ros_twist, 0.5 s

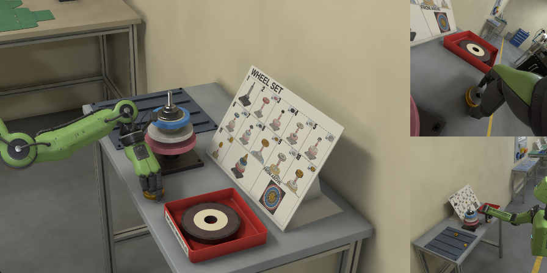R 489 -590 10, 10 -3 -99, -29 -96 0, 36, tips 15 12 125, 15 82 126, 6 44 74, -10 40 66. Base. Camera -304 -1609 930, 60 62 -50, 73 -69 2

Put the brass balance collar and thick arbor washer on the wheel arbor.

twist: {linear: {x: 0.001, y: 0.001, z: 0.017}, angular: {x: 0.00, y: 0.00, z: -0.02}}
gripper: {position: 0.018}
thumb: {thumb_x: 0.003, thumb_y: 0.042, thumb_z: -0.008}
index: {index_x: 0.005, index_y: -0.046, index_z: -0.010}
middle: {middle_x: 0.000, middle_y: 0.000, middle_z: -0.010}
ring: {ring_x: 0.000, ring_y: -0.001, ring_z: -0.009}
cmd_vel: {linear: {x: 0.000, y: 0.000}, angular: {z: 0.000}}
